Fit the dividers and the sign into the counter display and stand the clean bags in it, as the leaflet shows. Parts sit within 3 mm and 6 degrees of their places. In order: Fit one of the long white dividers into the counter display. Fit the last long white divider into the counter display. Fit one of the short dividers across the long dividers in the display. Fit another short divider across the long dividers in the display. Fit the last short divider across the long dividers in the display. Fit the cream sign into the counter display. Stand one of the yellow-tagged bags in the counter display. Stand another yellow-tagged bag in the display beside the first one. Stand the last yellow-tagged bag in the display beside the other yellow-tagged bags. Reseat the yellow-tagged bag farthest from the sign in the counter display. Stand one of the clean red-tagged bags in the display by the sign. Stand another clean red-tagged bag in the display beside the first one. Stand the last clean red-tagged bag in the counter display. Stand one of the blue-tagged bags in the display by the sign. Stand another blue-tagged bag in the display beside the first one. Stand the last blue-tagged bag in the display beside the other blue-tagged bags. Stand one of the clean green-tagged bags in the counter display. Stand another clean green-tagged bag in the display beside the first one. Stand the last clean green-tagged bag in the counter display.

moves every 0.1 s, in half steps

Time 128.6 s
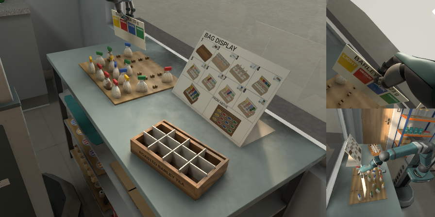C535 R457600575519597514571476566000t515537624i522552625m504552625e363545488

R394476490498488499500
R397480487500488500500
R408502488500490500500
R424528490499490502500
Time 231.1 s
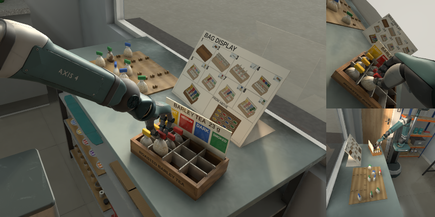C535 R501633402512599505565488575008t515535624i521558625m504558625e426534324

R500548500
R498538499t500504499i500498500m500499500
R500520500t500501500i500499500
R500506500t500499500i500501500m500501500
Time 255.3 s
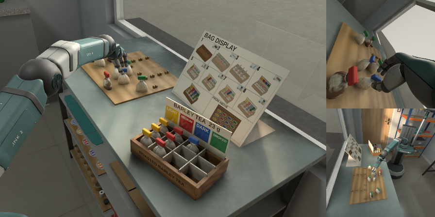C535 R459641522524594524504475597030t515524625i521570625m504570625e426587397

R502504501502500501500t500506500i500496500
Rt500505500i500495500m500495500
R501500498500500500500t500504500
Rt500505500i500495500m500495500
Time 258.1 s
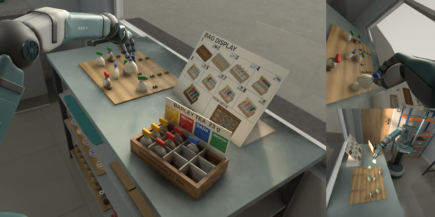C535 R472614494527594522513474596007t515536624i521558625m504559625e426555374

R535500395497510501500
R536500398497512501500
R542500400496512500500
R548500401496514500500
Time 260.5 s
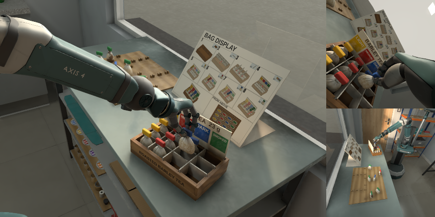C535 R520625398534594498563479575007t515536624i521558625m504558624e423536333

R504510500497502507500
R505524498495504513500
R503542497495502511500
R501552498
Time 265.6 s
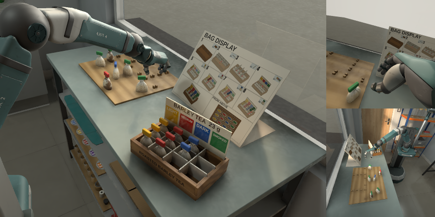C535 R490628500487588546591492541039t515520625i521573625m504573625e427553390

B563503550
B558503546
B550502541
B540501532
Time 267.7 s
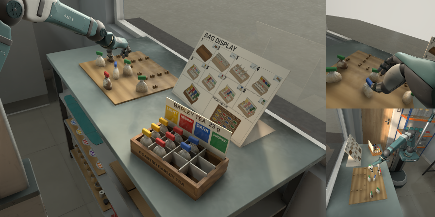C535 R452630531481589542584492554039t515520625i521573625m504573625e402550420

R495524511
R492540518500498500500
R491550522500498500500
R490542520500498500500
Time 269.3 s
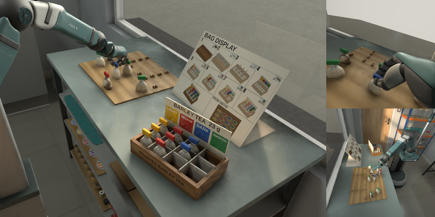C535 R450642536480589542583492556011t515535623i521560624m504562625e403556427

R498498504488486488500t500502500
R496498505480476481500m500499500
R496498505474466474500
R496500505473460471500i500498500m500499500
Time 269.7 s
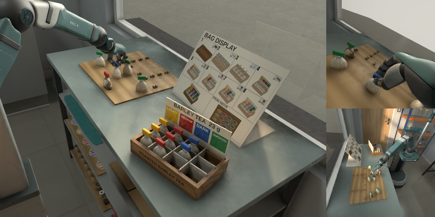C535 R450642536487596526570491571010t515535623i521560624m504562625e404557428

R496500505476458468500t500502500m500499500
R494500504479456467500i500497500
R492502503482456466500m500499500
R490502502483458467500t500501500i500498500
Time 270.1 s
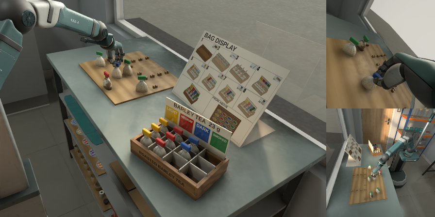C535 R450642536505600508541490591009t515536624i521559625m504561625e403559430

R491502501487460469500
R494502500492468473500t501500500i500499500
R497502501494478482500t500501499i500498499
R498502499497490492500t500504499i500497499m500499500
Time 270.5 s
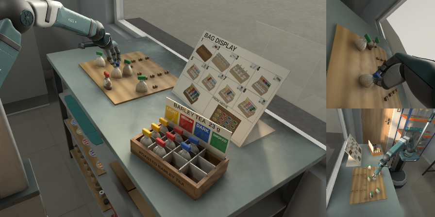C535 R449642536523597505517491598009t516535624i521559625m504560625e402559431

hold
hold
R500500500500500500500i500497499m500499500
Rt501504499
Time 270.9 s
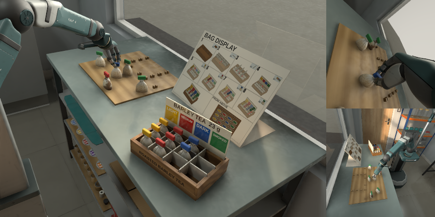C535 R449642536524597505515492598008t515536624i521559625m504560625e402559430

Ri499496499
R500498500
R500482500
R500462500
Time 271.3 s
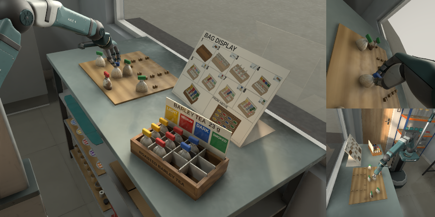C535 R449641536524597504515492598008t515536624i521558625m504560625e402558430

R500438500
R499424493
R493422469500502500500
R485432442501504503500
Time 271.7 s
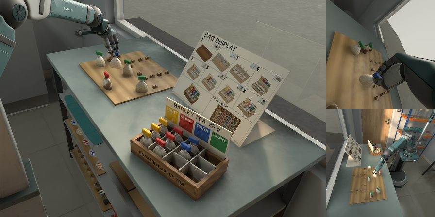C535 R448626534524597505516491598008t515536624i521558625m504560625e400553425

R479448420501506503500
R478462408500506504500
R476470406498506504500
R475472405498506504500
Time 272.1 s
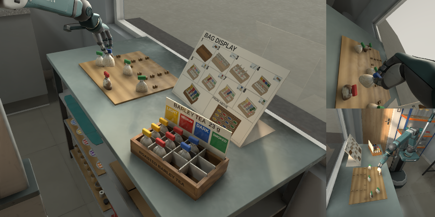C535 R443617515522597505520491597008t515536624i521558625m504560625e393541408

R474472407500506504500
R474474411500506504500
R481480431498506504500
R487486453
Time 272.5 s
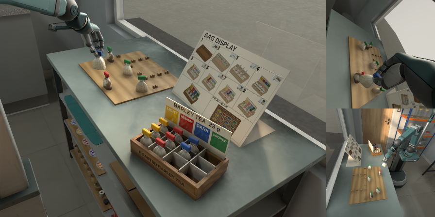C535 R438611497520598505525490596008t515536624i521558625m504560625e385535391

R494494478
hold
hold
hold
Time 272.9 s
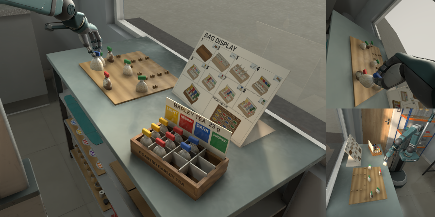C535 R437611495520598504525491596008t515536624i521558625m504560625e384535389

B499500499
B493500493
B483500481
R503498497 B470501467
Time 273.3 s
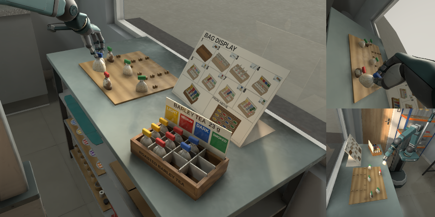C535 R440611492520598503527492596008t515536624i521558625m504560625e387535386

B458502454
R502500496 B448503444
B442503437
R501498498 B438504433
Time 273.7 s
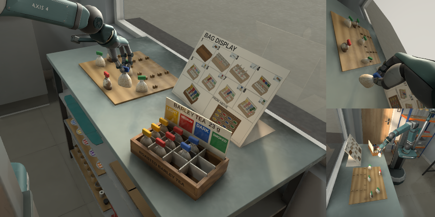C535 R472611461520598499543492590008t515536624i521558625m504560625e400535367

B436504430
B436504431
B440504436
B447503443
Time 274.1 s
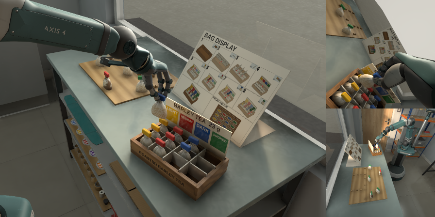C535 R503611416520598495561491579008t515536624i521558625m504560625e413535340

B456502453
B466501464
R499500502 B479501476
B491501489
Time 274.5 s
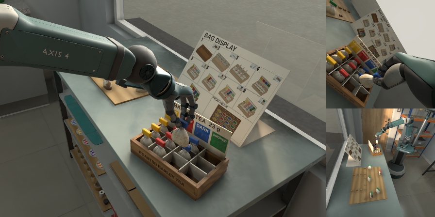C535 R515610389519598493569491572008t515536624i521558625m504560625e417535323

R498502504
hold
hold
hold
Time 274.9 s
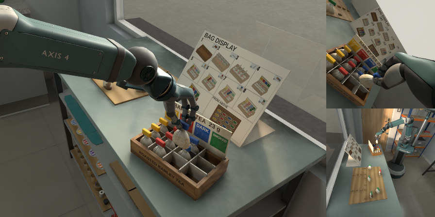C535 R515611389519598493569491572008t515536624i521558625m504560625e417535323

hold
R499514502 B500500500
R497530501
R497550503502500501500
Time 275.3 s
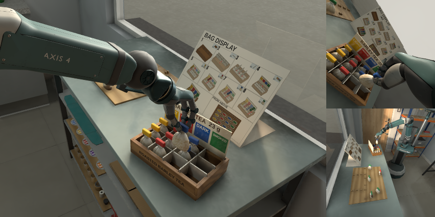C535 R515613389519598493569491572008t515536624i521558625m504560625e418535323

R494560504502502501500
R497552503
R497536501
R497518501
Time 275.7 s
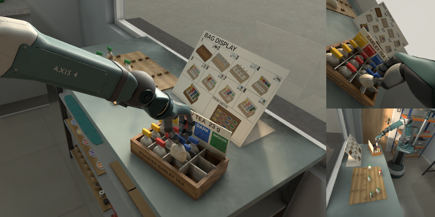C535 R514624390518598494570491571008t515536624i521558625m504560625e421536325

hold
R500500500500500500500
hold
R500502500
R497516501
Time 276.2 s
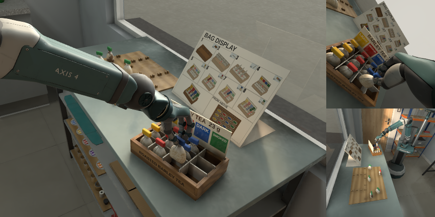C535 R514626390519598494570491571008t515536624i521558625m504560625e421536326

R497534503
R498546504
R499548502
R500544500
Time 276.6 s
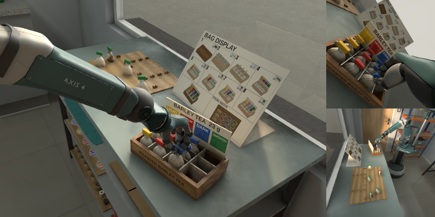C535 R514635390518598494570491571008t515536624i521558625m504560625e425537328

R500534500t500504499i500497499
R500518500t500501500i500499500
R500506500t500499500i500501500m500501500
Rt500497500i500503500m500504500
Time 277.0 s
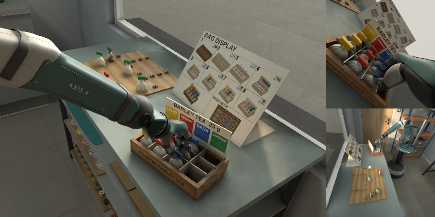C535 R514639390518598495570491571010t515535624i521559625m504560625e427538330

Rt500497500i500503500
hold
Rt500498500i500502500
Rt500498500i500502500
Rt500498500
hold
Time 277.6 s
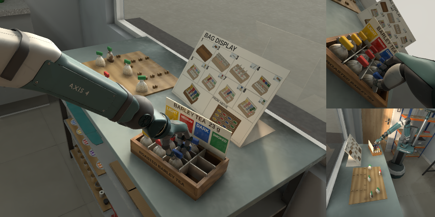C535 R514639390518598494570491571017t515531624i521563625m504564625e427538330

Rt500499500
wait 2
R497480501t500492500i500508500m500508500
R495458502500500500500
R495442502
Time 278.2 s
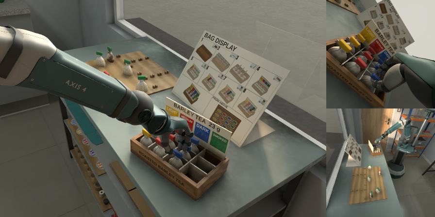C535 R513635390518598495570491571028t515526624i521569625m504569625e425537328

R497432503
R502414505500500500500
R508404512
R526428537503498499500
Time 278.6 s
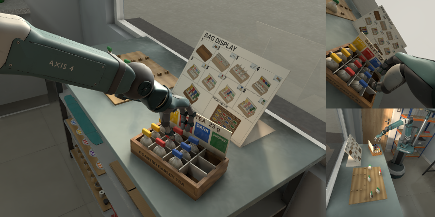C535 R514617392518598495569491571033t515523624i521571625m504571625e419535324

R546464567505498498500
R557496587505496498500
R557514591506496496500
R554522594508496497500
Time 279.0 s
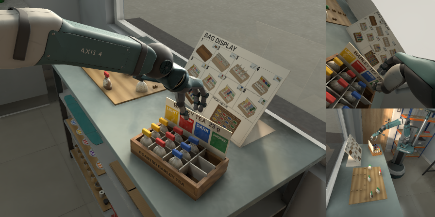C535 R525613408520598499567487573034t515523624i521571625m504571625e430540334

R551524597508496497500
R550524599509496495500
R547522600510496496500
R545522601510496496500
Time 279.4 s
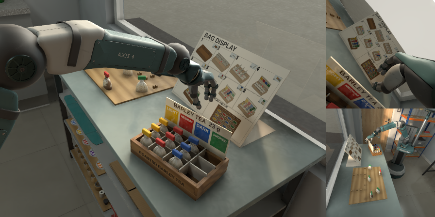C535 R536618429521598504565482574034t515523624i521571625m504571625e443550347

R540524601508496497500
R538524600508496497500
R534526594508496497500
R521534563506498496500
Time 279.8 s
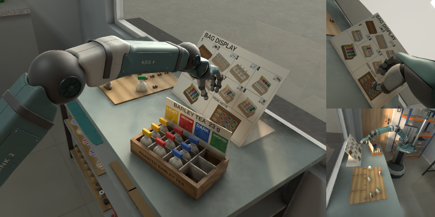C535 R544623450522597509563478575034t515523624i521571625m504571625e453566361

R509538530
R502526510503500497500
hold
hold
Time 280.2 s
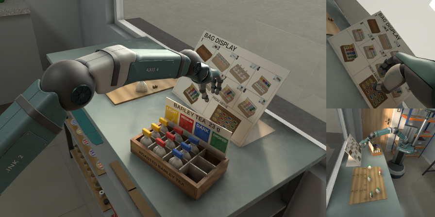C535 R546628454524596512562476575034t515523624i521571625m504571625e455570363

hold
B503500504
B513500515
B527501530
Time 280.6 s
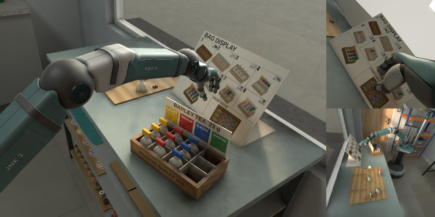C535 R543628458523596513561475576034t515523624i521571625m504571625e454570366

R495502507 B541502544
R496502505 B551502555
B558503562
B561503567
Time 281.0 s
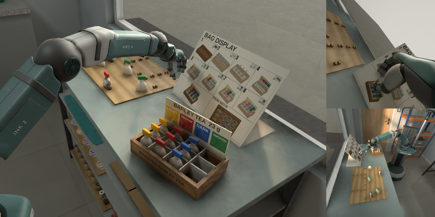C535 R512628499521596516548476584034t515523624i521571625m504571625e440570394

R497500501500500500500 B560503566
B556503562
B548502554
R501498498 B537502540
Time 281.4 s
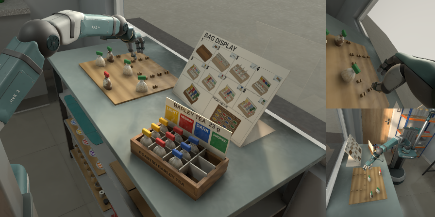C535 R470629539518596519532476592034t515523624i521571625m504571625e418570422

R503498497 B523501525
R503498497 B509500509
hold
R501498498
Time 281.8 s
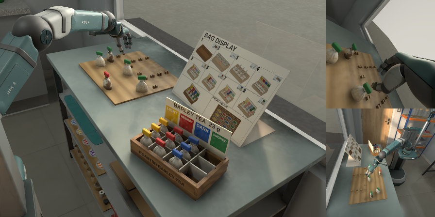C535 R460628547517596520528476593034t515523624i521571625m504571625e413570428

hold
hold
hold
R499502491
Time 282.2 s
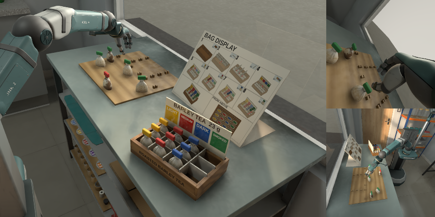C535 R460628547517596520528476593034t515523624i521571625m504571625e413570428

R499504482
R498502478500502500500
R500504480
R500502489
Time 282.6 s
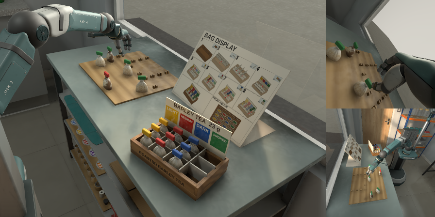C535 R459629543517596520528476593034t515523624i521571625m504571625e412566425

hold
hold
R504514502
R507528505
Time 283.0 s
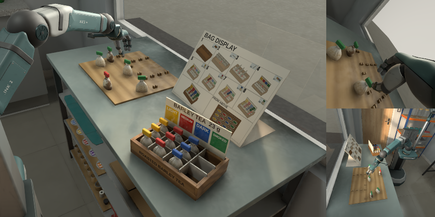C535 R460630543517596520528476593034t515523624i521571625m504571625e412566425

R510544508
R511550511
R510544508
R506530507t501504500i500496500m500496500
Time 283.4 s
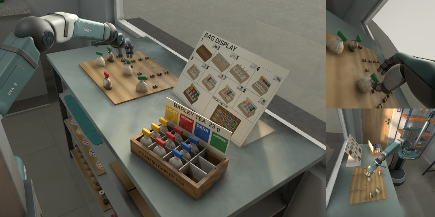C535 R462640545517597519529476593034t515523624i521571625m504571625e414572429

R503516503
Ri500496500m500496500
Rt500503500i500495500m500496500
Rm500496500
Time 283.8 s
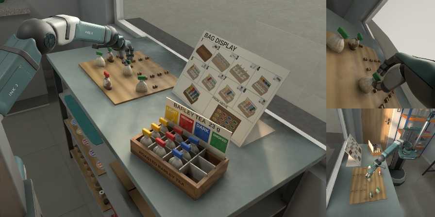C535 R462642545517596520529476593026t515527624i521567625m504567625e414573429

Rt500502500i500495500m500496500
Rt500503500i500495500m500496500
Ri500495500m500496500
Rt500503500i500495500m500496500
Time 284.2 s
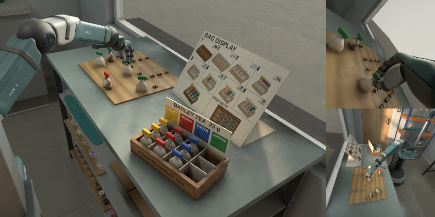C535 R462642545517596520529476593017t515530624i521561625m504562625e414573429

Rt500503500i500495500m500495500
Ri500495500m500495500
Rt500501500i500500499m500495500
Rt500498500i500501499m500495500
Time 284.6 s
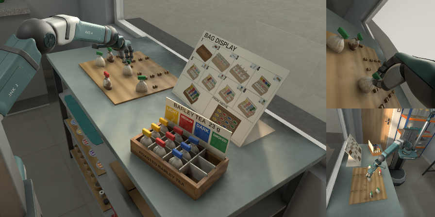C535 R462642545517596520529476593011t515531624i521557626m504556625e414573429

Rm500495500
Rt500501500i500499500m500501500
Rt500506499i500497499m500500499
Rt500508499i500496499
